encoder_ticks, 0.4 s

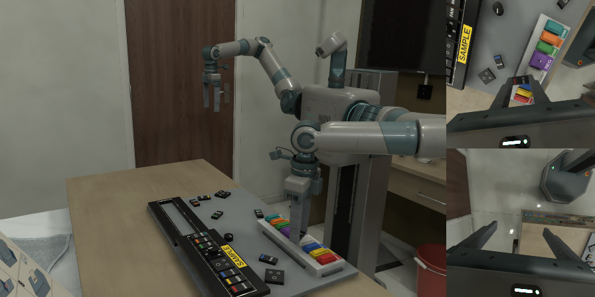R joints 11 124 -3 117 124 -83 20, 383 -501 256, 0 0 -100, 0 100 0, 128. L joints 115 70 -114 112 -82 86 -17, 516 436 83, 0 -1 -100, -84 -54 0, 44. Torso joints 582. Base. Camera 1017 1086 545, -39 -88 -28, -92 40 1
2174,3464,2009,3381,3464,1108,2280,128,3353,2843,755,3324,1113,3026,1858,44,582,0,0,2048

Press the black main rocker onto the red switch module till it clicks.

2172,3465,2010,3380,3464,1108,2280,128,3369,2949,744,3310,1082,3063,1413,31,581,0,0,2048
